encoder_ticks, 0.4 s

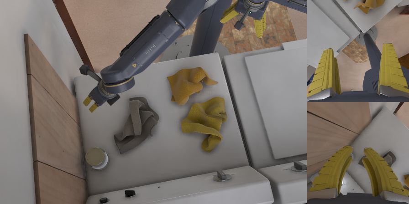R joints 125 -11 132 85 14 52 81, 641 -521 268, 3 -45 -89, -72 61 -33, 27. L joints 108 17 -78 124 -105 116 -135, 365 6 317, 0 0 -100, -43 -90 0, 110. Camera 995 -305 1361, -31 -1 -95, 0 100 -1
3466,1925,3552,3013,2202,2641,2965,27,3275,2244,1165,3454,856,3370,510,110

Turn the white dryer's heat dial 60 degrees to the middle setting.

3383,1879,3583,3007,2171,2313,2840,26,3275,2244,1165,3454,856,3370,510,110
